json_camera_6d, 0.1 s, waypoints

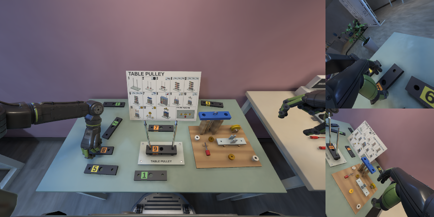R 398 41 364, -1 65 76, -42 -69 59, 53, tips 15 13 124, 23 80 125, 6 81 125, -10 41 66, -22 39 59. L -342 204 621, 3 68 73, 23 -72 66, 56, tips 15 -12 125, 24 -82 126, 7 -82 126, -10 -40 66, -22 -39 59. Base. Head 0 49. Camera 636, 0 -66 -75
{"right": {"position": [0.398, 0.041, 0.364], "rotation": [-0.909, 0.311, -0.276, -0.416, -0.692, 0.590], "gripper": 0.053, "thumb": [0.015, 0.013, 0.124], "index": [0.023, 0.080, 0.125], "middle": [0.006, 0.081, 0.125], "ring": [-0.010, 0.041, 0.066], "little": [-0.022, 0.039, 0.059]}, "left": {"position": [-0.342, 0.204, 0.621], "rotation": [-0.973, -0.146, 0.181, 0.230, -0.716, 0.659], "gripper": 0.056, "thumb": [0.015, -0.012, 0.125], "index": [0.024, -0.082, 0.126], "middle": [0.007, -0.082, 0.126], "ring": [-0.010, -0.040, 0.066], "little": [-0.022, -0.039, 0.059]}, "base": [0.000, 0.000, 0.000], "head": [0.001, 0.848]}

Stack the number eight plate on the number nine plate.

{"right": {"position": [0.399, 0.041, 0.364], "rotation": [-0.905, 0.320, -0.281, -0.426, -0.686, 0.590], "gripper": 0.054, "thumb": [0.015, 0.013, 0.124], "index": [0.023, 0.080, 0.125], "middle": [0.006, 0.081, 0.125], "ring": [-0.010, 0.040, 0.065], "little": [-0.021, 0.039, 0.059]}, "left": {"position": [-0.342, 0.215, 0.633], "rotation": [-0.973, -0.146, 0.180, 0.229, -0.716, 0.659], "gripper": 0.056, "thumb": [0.015, -0.012, 0.125], "index": [0.024, -0.083, 0.126], "middle": [0.007, -0.082, 0.126], "ring": [-0.010, -0.041, 0.065], "little": [-0.021, -0.039, 0.059]}, "base": [0.000, 0.000, 0.000], "head": [0.005, 0.844]}
